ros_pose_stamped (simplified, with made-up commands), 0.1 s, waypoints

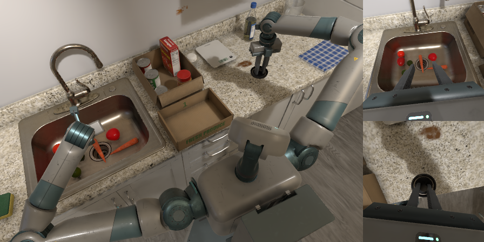R 525 -393 278, 0 -1 -100, -26 -97 1, 22. L 498 452 327, 63 9 -77, 14 -99 0, 60. Base. Camera -170 253 1113, 57 -17 -81, -39 -92 -8
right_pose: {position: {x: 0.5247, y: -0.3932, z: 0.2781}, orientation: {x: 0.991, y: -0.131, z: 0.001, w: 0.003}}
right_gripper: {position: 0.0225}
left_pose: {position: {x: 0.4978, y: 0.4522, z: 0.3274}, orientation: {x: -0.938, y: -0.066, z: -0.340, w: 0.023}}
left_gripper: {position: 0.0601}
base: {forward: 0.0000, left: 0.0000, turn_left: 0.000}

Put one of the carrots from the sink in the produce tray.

right_pose: {position: {x: 0.5247, y: -0.3948, z: 0.2777}, orientation: {x: 0.991, y: -0.131, z: 0.001, w: 0.000}}
right_gripper: {position: 0.0005}
left_pose: {position: {x: 0.4978, y: 0.4505, z: 0.3280}, orientation: {x: -0.938, y: -0.066, z: -0.340, w: 0.024}}
base: {forward: 0.0029, left: 0.0470, turn_left: -0.039}
